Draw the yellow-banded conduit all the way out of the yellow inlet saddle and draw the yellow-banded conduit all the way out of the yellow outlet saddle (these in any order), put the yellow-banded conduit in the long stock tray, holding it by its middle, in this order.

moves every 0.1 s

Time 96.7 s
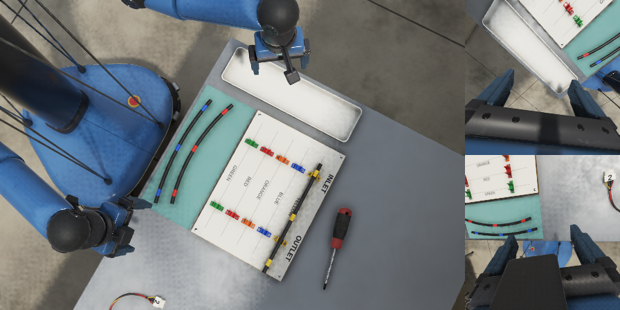C580 R444791262535593508462522410094e361761302 L521780350508599493401507490094e448749384

hold
B502499497
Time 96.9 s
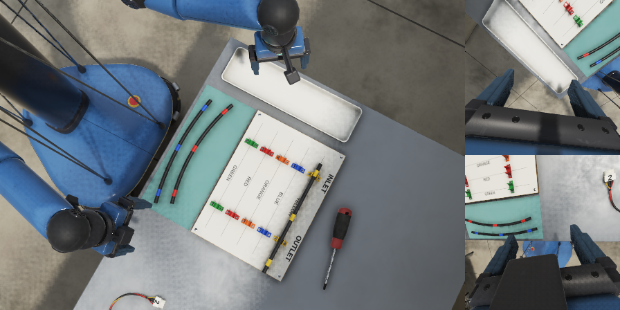C580 R444791262535593508462522410094e361761302 L521780350508599493401507490094e448749384

B508498488
L500500499 B515496476
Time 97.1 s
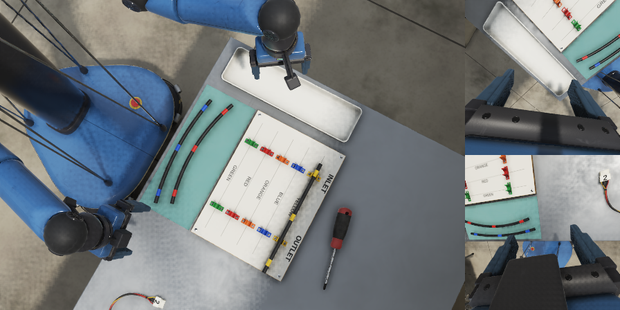C580 R442790259535593507460522411094e362761301 L522779345508599493401507492094e449749381

B522494466
B527492459
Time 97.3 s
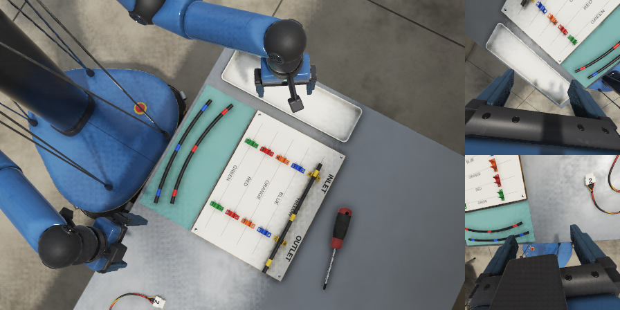C580 R440790251535593505455522414094e362761298 L525779332507599492400507498094e453749374

B529491455
B530490453
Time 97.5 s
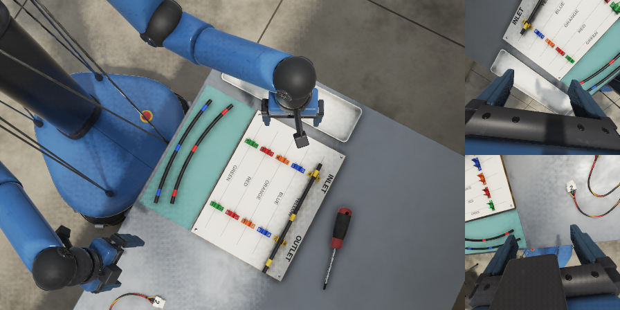C580 R438791240535594503448522417094e362761294 L528780315507599492400507505094e459749363

B529491455
B525492459
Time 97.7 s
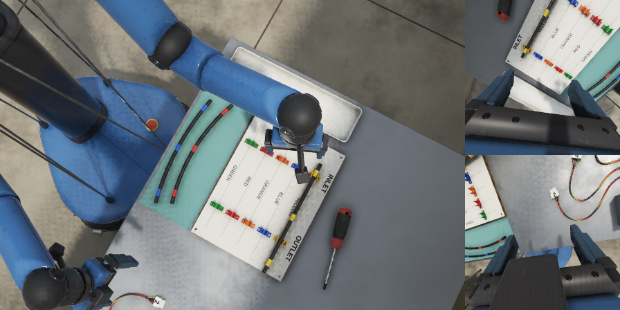C580 R434791231535593500443522421094e363761289 L529780299506600492401507512094e464749351

B520494467
B514496477
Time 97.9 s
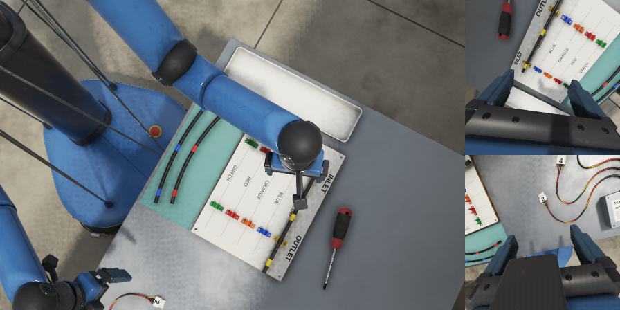C580 R431791226536593499440522423094e362761286 L529780290506600492402507516094e466749342

B507498489
hold
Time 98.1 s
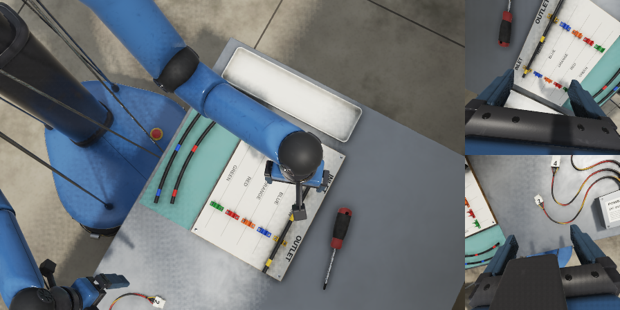C580 R430791223535593498438522424094e362761285 L529780286506600492402507518094e467749339

hold
hold
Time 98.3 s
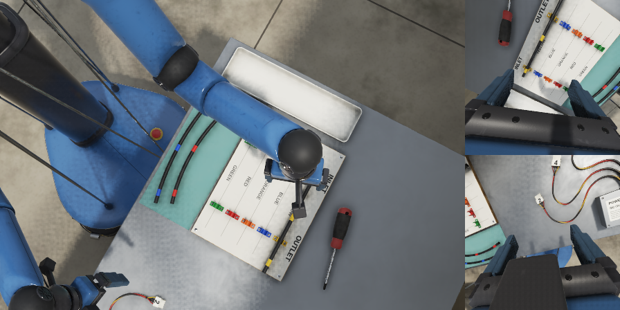C580 R430791224536593498439522424094e362761285 L528779287506599492402507518094e467749339

hold
hold
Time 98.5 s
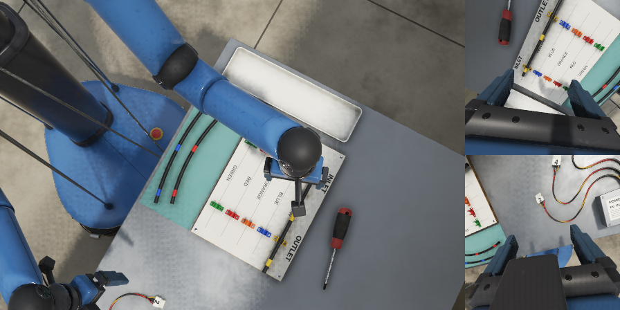C580 R430791224536593498439522424094e362761285 L528779287506599491402507518094e467749339

L503509494497503501460
L505519490493507502460
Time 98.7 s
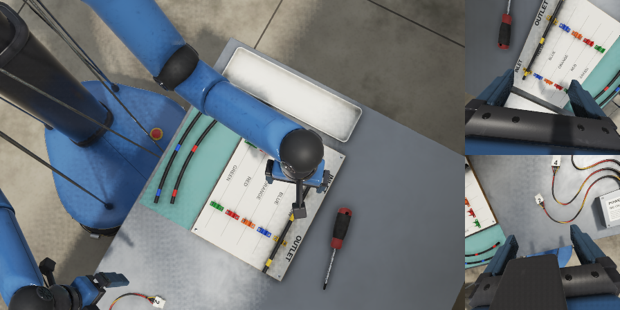C580 R430791223536593498439522424094e362761285 L529782285504599488402507521094e467749339

L506527488490510502460
L507531486488511502460
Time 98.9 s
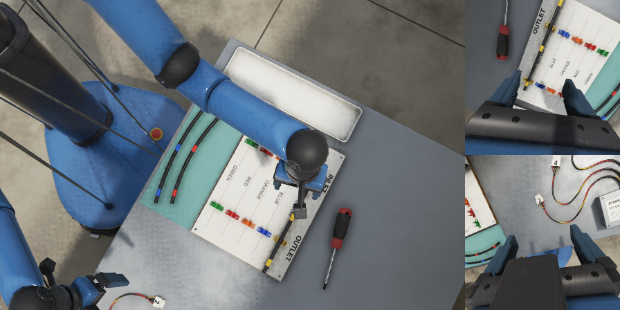C580 R430791224536593498439522424094e362761285 L531789282501598480404507528066e468749340

L505533485486512502460
L504533484486512501468
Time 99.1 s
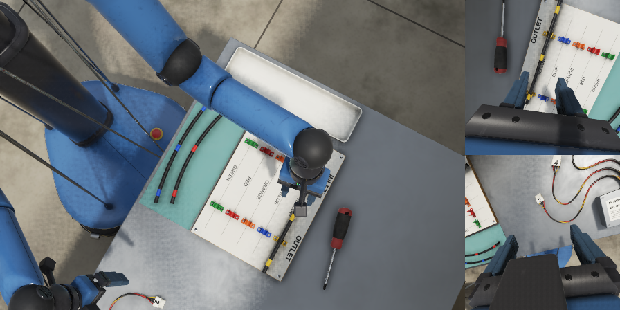C580 R430791224536593498439522424094e362761285 L532794279498596472406508534047e468750342

L502531485487510501500
L501526487489509500500
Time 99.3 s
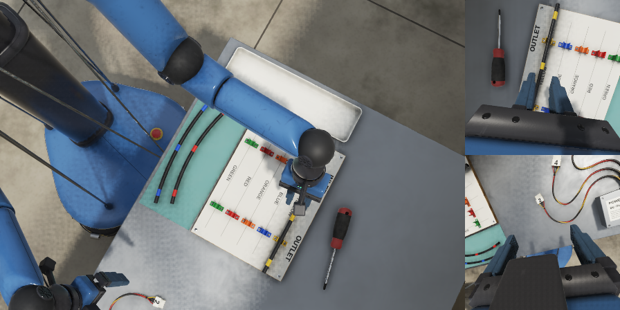C580 R430791224536593498439522424094e362761285 L532803275494592462410512542027e469749343

L500520491491507500500
L499515494493505500500
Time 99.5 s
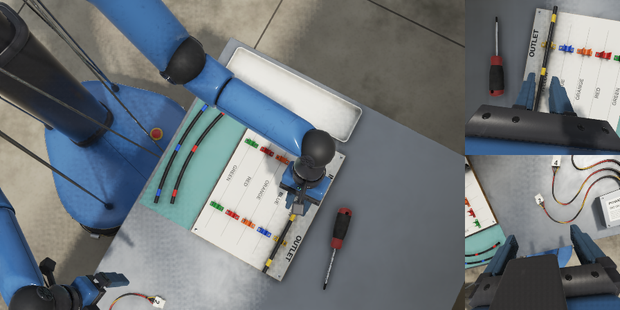C580 R430791224536593498439522424094e362761285 L532807273492590457412514546027e470749343

L499508497
hold
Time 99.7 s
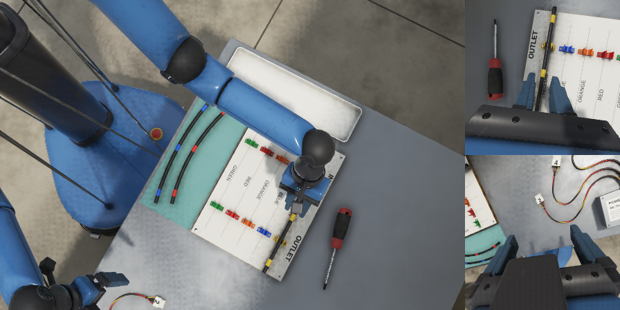C580 R430791224536593498439522424094e362761285 L532809273492589455413515546027e470749343

hold
L499511496
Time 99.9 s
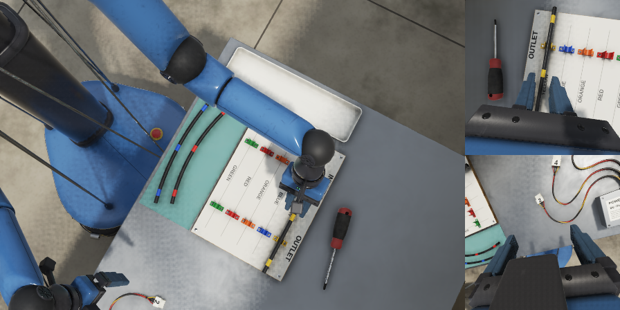C580 R430791224536593498439522424094e362761285 L532809273492589455413515546027e470749343

L497523492500501500500
L497526491
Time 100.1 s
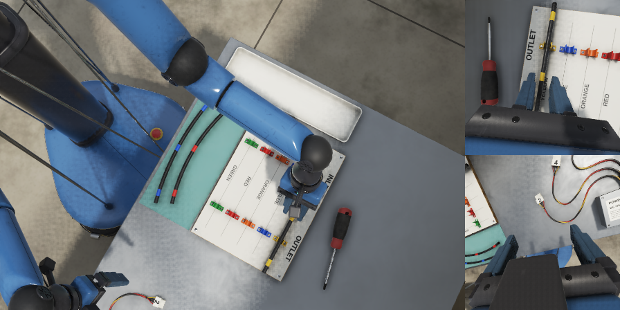C580 R430791224536593498439522424094e362761285 L531815271491589455413515547027e471748342

L498523492
L498517495
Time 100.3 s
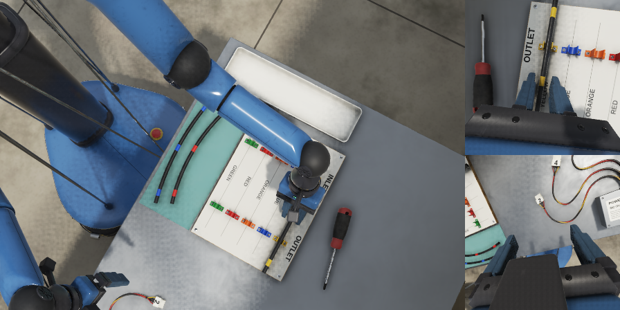C580 R430791224535593498439522424094e362761285 L531820269491589455413515547027e472747340

L499510497
L500504499
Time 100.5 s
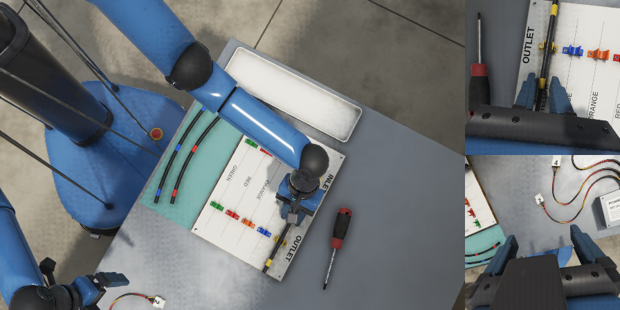C580 R430791224536593498439522424094e362761285 L531822268491589455413515547027e473746339

hold
hold
L500500500499500500474
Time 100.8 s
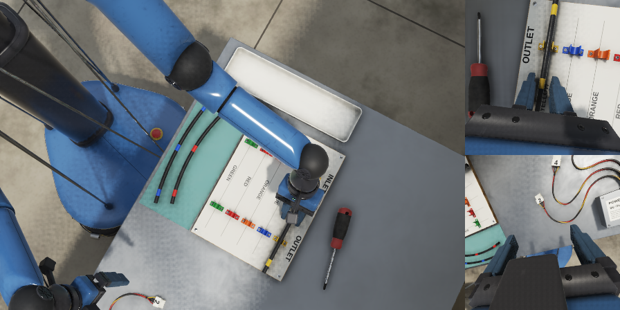C580 R430791224536593498439522424094e362761285 L531822268491589455413515547027e473746339

hold
L500500500500500500500
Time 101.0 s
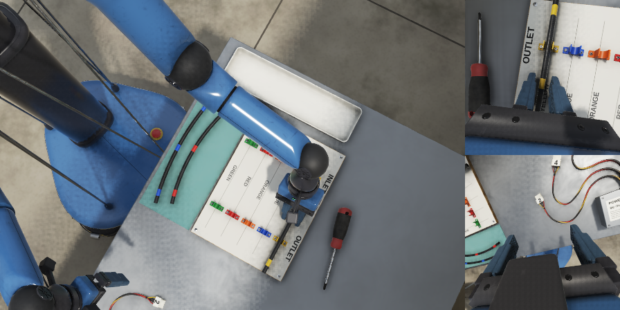C580 R430791224536593498439522424094e362761285 L531822268491589454413516547018e473746339

hold
hold
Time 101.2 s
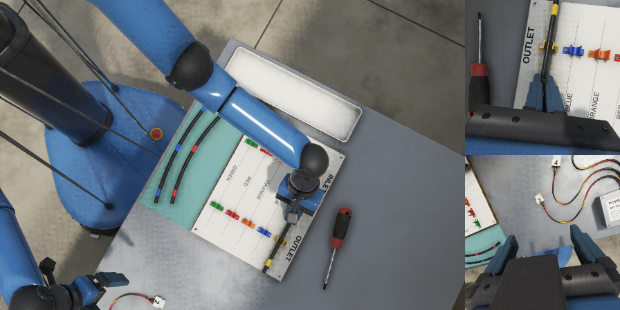C580 R430791224536593498439522424094e362761285 L531822268491589454413516547008e473746339

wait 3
L500495501
L500490501
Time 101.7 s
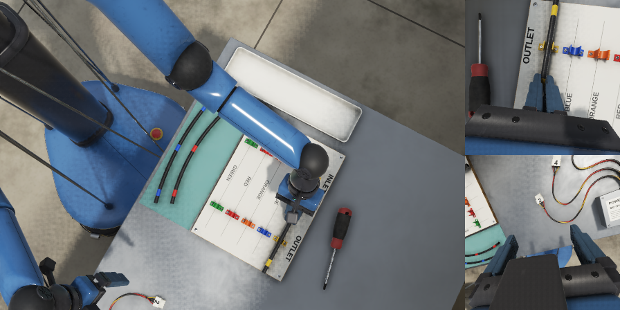C580 R430791224536593498439522424094e362761285 L531821268491589454413516547008e473746339

L500485500
L499481500
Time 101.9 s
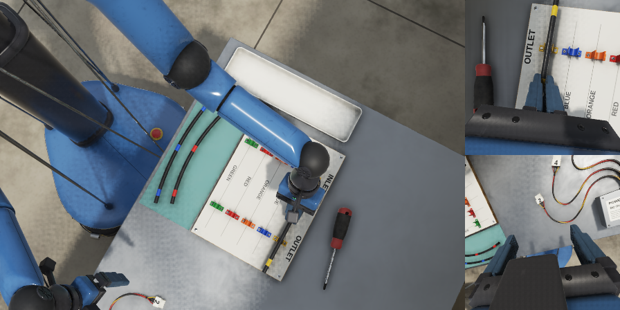C580 R430791224536593498439522424094e362761285 L531819269491589454413516547008e472747340

L499479500
L500481500
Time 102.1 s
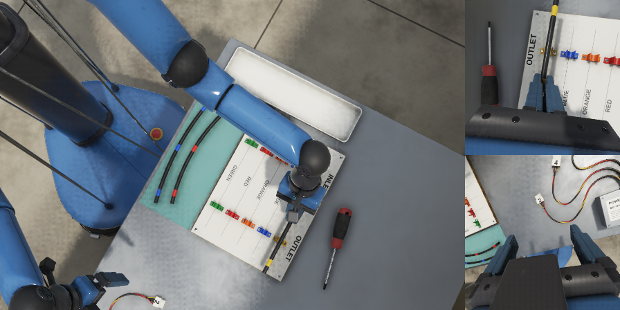C580 R430791224536593498439522424094e362761285 L531815269492589454413516547008e471748341

L500489500
hold
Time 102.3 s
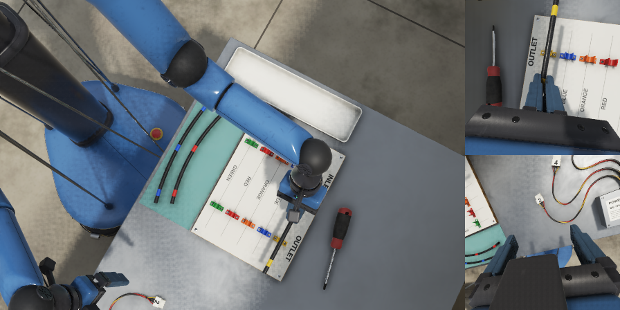C580 R430791224536593498439522424094e362761285 L531811269492589455413516547008e471748341

hold
L500496508500495500500
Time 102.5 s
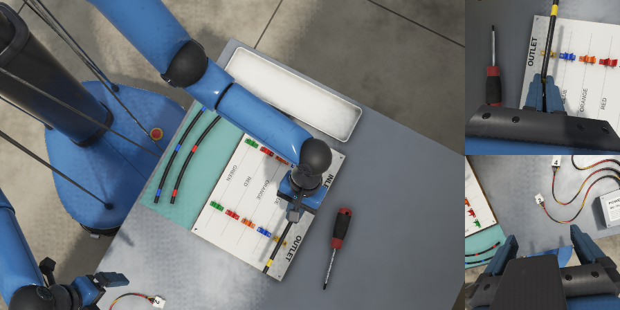C580 R430791224536593498439522424094e362761285 L531811269491589455413516547008e471748341

L501492518501489501500
L501491526501485501500
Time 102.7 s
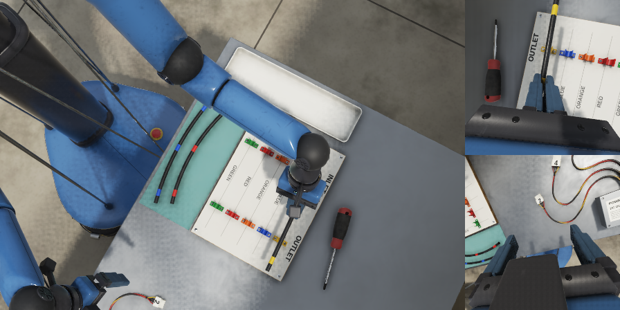C580 R430791223535593498439522424094e362761285 L531809272495589455409515540008e468750344

L501492530500483501500
L500495532500481502500
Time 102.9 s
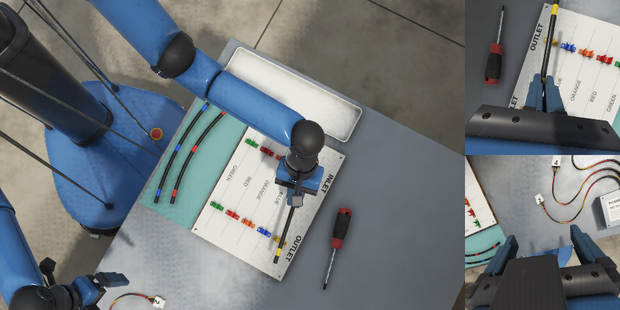C580 R430791224536593498439522424094e362761285 L531807279500589454405514528008e463753348

L501498532500481502500
L501500532501481502500
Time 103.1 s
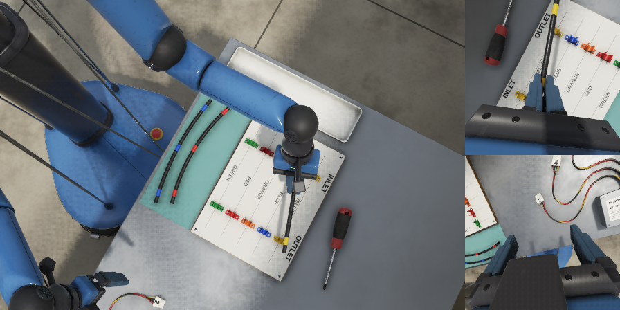C580 R430791224536593498439522424094e362761285 L531807285504589454402513517008e459756353

L501500532501481502500
L501500533500481502500
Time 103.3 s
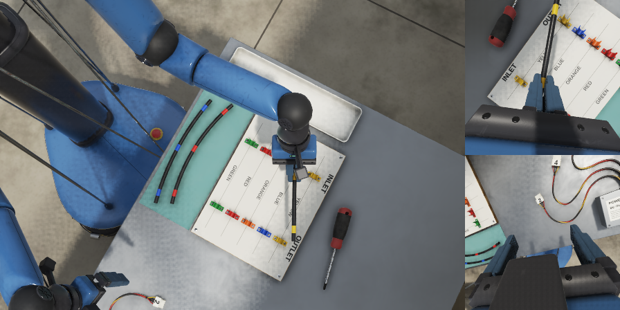C580 R430791224536593498439522424094e362761285 L531807294510589456401511499008e454757356

L501500533500481502500
L501500532500482502500
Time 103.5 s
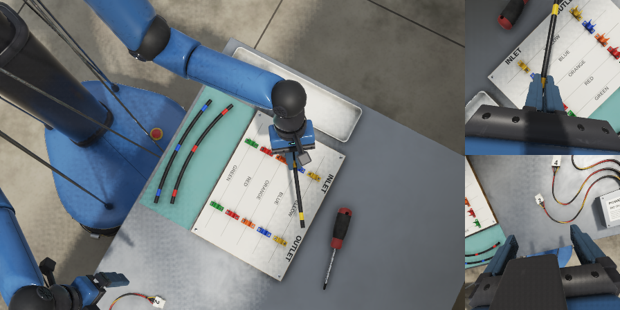C580 R430791224536593498439522424094e362761285 L531807299514589457401510487008e450759359

L501500532500482502500
L501500533500481502500
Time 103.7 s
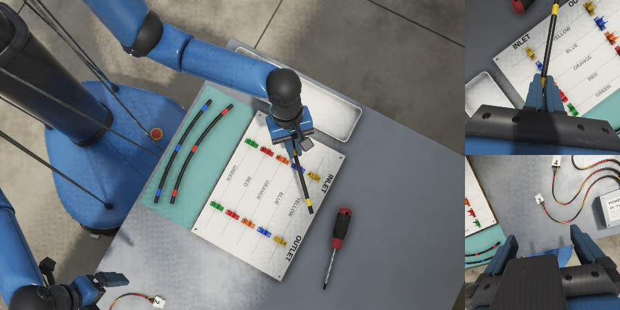C580 R430791224536593498439522424094e362761285 L531807306518590459404508474008e446760362

L502500533499481501500
L502500532499481501500
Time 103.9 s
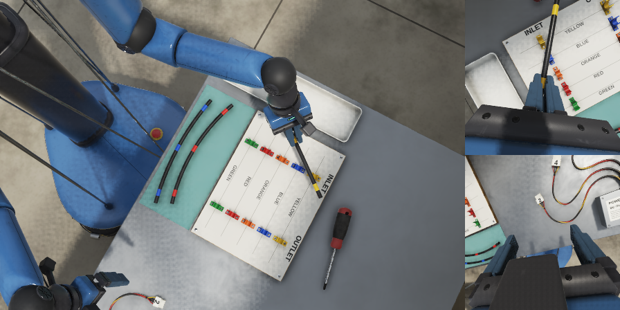C580 R430791224536593498439522424094e362761285 L532806314523590462409507460008e442760364

L501500532500481502500
L501500533499481502500
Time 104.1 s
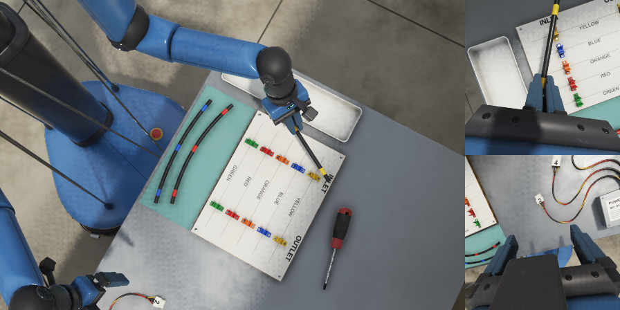C580 R430791224536593498439522424094e362761285 L532807323528590466418505444008e439761365

L501501533499481501500
L501503533499481501500
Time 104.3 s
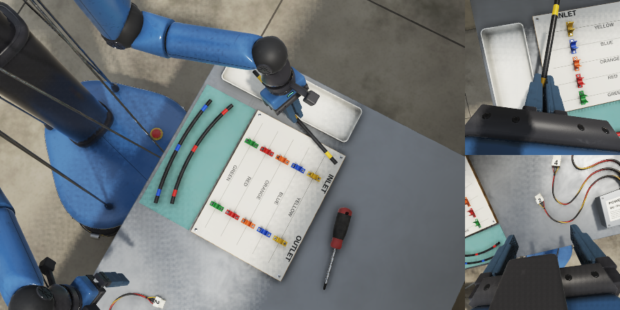C580 R430791224536593498439522424094e362761285 L532807330532590470427503432008e436761367

L500506532499482501500
L500511529499483501500
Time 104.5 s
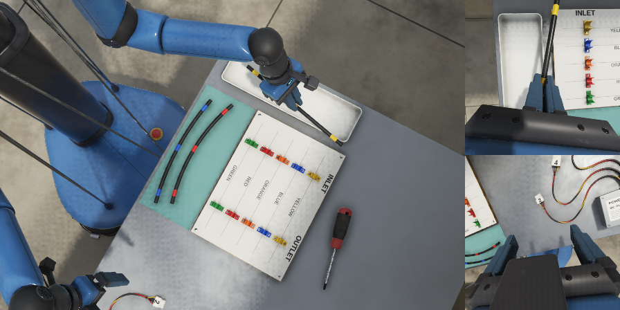C580 R430791224536593498439522424094e362761285 L532807336535590472434502424008e433761367

L501515526499485501500
L501519520500489501500
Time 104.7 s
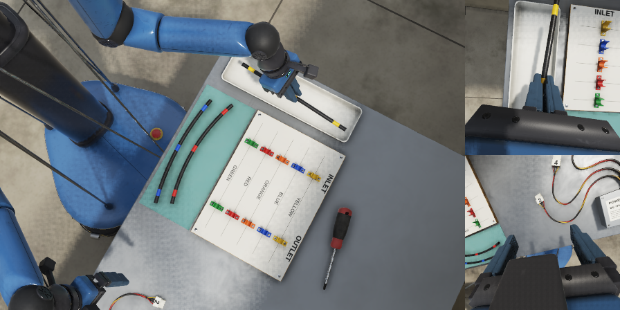C580 R430791224536593498439522424094e362761285 L532811343538590477447500415008e431761368

L500522513500493500500
L500523506500496500500
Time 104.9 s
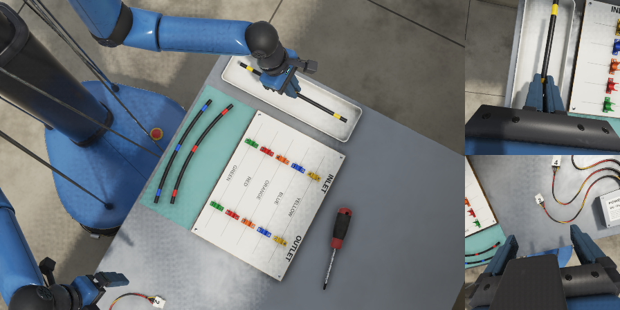C580 R430791224536593498439522424094e362761285 L533816346539590479452500413008e430761368

L500522502
L500517500
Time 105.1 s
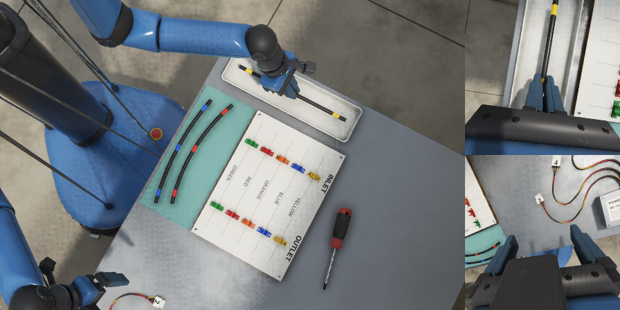C580 R430791224536593498439522424094e362761285 L533821347539590479453500412008e431761368

L499512500
hold
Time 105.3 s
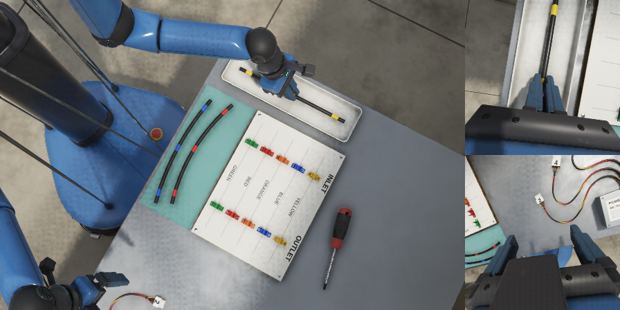C580 R430791224536593498439522424094e362761285 L532824347539590479453500412008e431761368

L500501500
hold
hold
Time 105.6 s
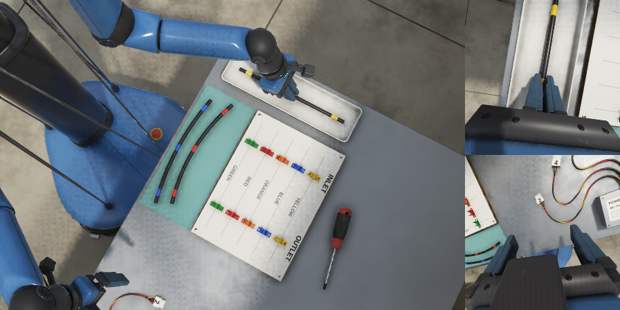C580 R430791224536593498439522424094e362761285 L532825347539590479453500412008e431761368

L500499500500500500522
hold
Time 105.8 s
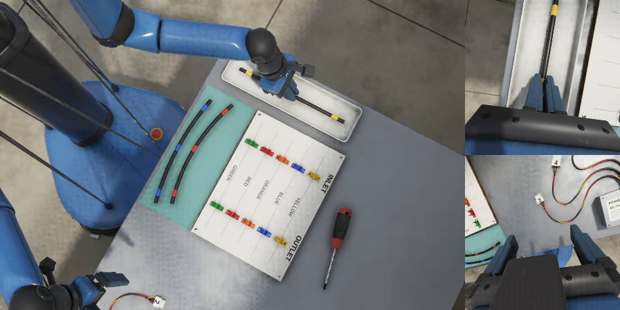C580 R430791224536593498439522424094e362761285 L532824347539590479453500412010e431761368

hold
hold
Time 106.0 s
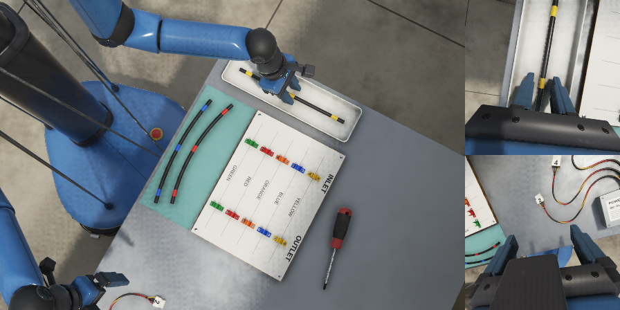C580 R430791224536593498439522424094e362761285 L532824347539590479453500412030e431761368

hold
hold
L499498500
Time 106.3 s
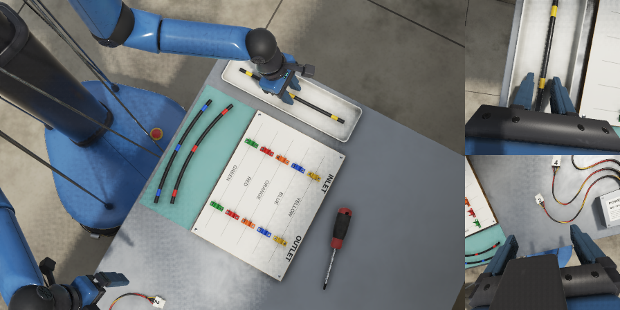C580 R430791224536593498439522424094e362761285 L532824347539590479453500412030e431761368

L497489502
L494478504
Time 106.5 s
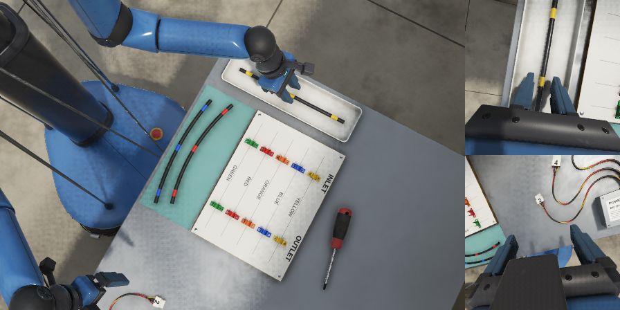C580 R430791224535593498439522424094e362761285 L532821347539590479453500412030e430761368

L490465506
L488455507
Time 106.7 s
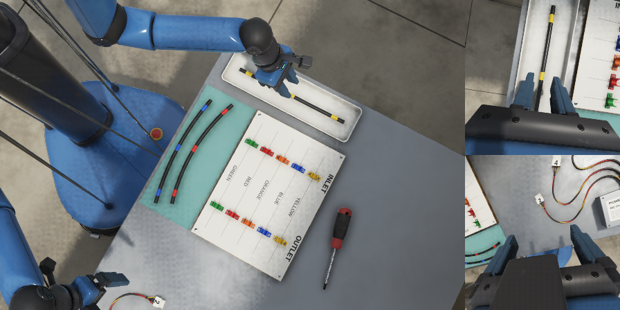C580 R430791224535593498439522424094e362761285 L529812349539590479453500412030e427761368

L487456506
L489463505
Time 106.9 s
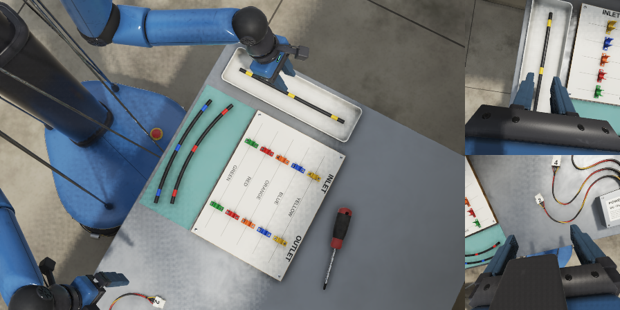C580 R430791224536593498439522424094e362761285 L526803350539590479453500412030e425760368

L494479503
hold
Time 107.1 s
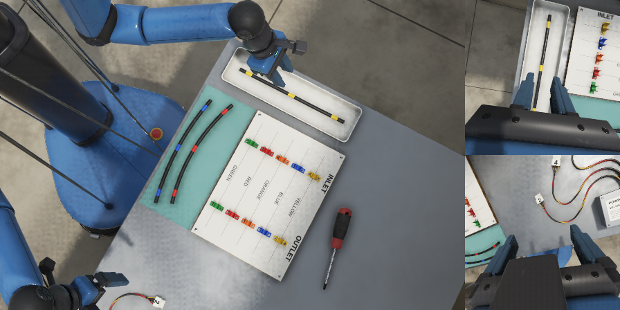C580 R430791224536593498439522424094e362761285 L525799350539590479453500412030e424760368

L501500500
hold
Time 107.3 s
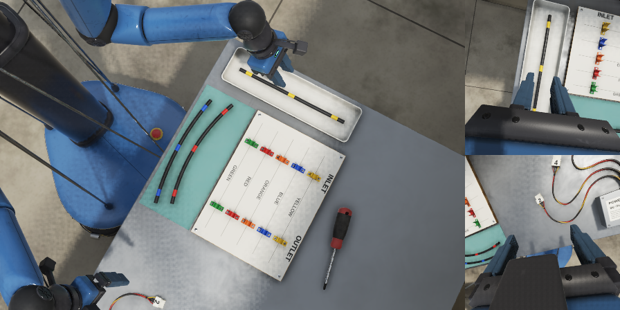C580 R430791224536593498439522424094e362761285 L525800350539590479453500412030e424760368

hold
hold
hold
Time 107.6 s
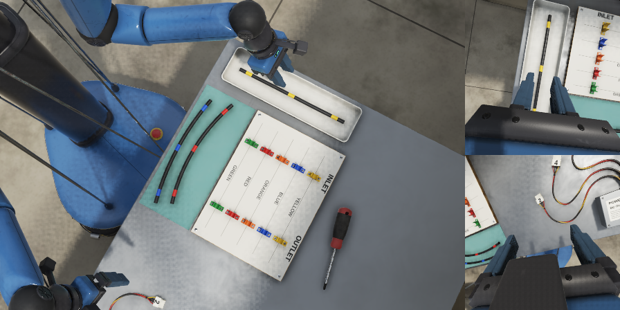C580 R430791224536593498439522424094e362761285 L525800350539590479453500412030e424760368

hold
hold
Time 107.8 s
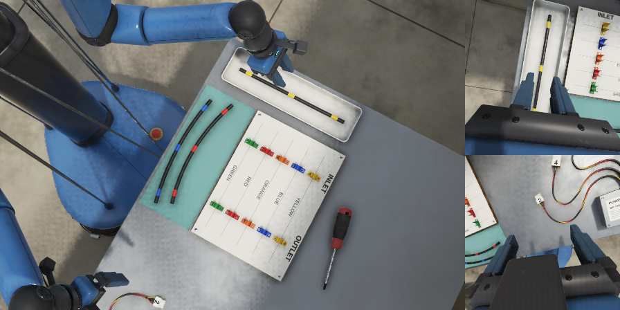C580 R430791224536593498439522424094e362761285 L525799350539590479453500412030e424760368

hold
hold
